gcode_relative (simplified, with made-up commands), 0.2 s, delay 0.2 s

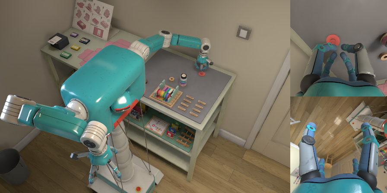R 317 -385 509, 0 0 -100, 0 100 0, 126, tips 0 -73 123, 72 0 123, 0 72 123, -72 0 123. L 232 740 80, 0 -3 -100, 36 -93 3, 18, tips 0 17 122, 15 0 121, 0 -15 121, -15 0 121. Base. Camera 733 -674 1443, -38 53 -75, 83 55 -3

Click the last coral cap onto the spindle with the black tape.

T2 G91 G1 X0.3 Y0.5 Z-0.7 A0.0 B0.0 C0.0 S26.2
